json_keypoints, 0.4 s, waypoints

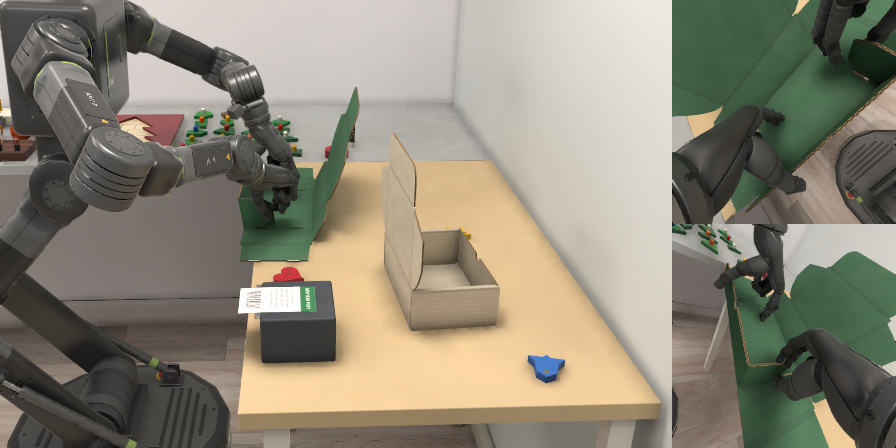R 385 -111 842, 9 22 -97, 61 76 23, 18, tips 15 32 123, 23 65 125, 6 65 125, -9 40 65, -22 39 59. L 361 62 836, -30 8 -95, -92 23 31, 96, tips 16 9 123, 24 -106 124, 6 -107 125, -10 -40 67, -21 -39 60. Base. Camera 428 -1575 1455, 5 91 -40, 100 -5 1
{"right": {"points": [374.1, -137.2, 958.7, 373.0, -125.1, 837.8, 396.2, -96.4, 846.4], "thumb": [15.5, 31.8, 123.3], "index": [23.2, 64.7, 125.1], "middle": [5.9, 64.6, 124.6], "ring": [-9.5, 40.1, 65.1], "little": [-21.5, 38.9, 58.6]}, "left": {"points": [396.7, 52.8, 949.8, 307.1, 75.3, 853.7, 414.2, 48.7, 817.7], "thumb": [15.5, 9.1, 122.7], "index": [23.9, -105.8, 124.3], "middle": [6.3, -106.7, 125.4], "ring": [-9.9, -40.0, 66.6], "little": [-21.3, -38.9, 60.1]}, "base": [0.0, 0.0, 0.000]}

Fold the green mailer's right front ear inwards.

{"right": {"points": [416.4, -177.8, 976.5, 402.7, -160.9, 856.8, 436.4, -139.1, 862.8], "thumb": [15.5, 28.8, 124.3], "index": [24.2, 64.7, 125.1], "middle": [6.0, 64.5, 125.6], "ring": [-9.5, 40.1, 66.1], "little": [-21.5, 38.9, 59.6]}, "left": {"points": [397.3, 53.7, 939.8, 304.3, 77.0, 847.2, 409.8, 50.2, 807.1], "thumb": [14.7, 7.6, 123.1], "index": [23.8, -105.5, 124.4], "middle": [7.6, -112.3, 125.7], "little": [-21.4, -39.0, 59.7]}}
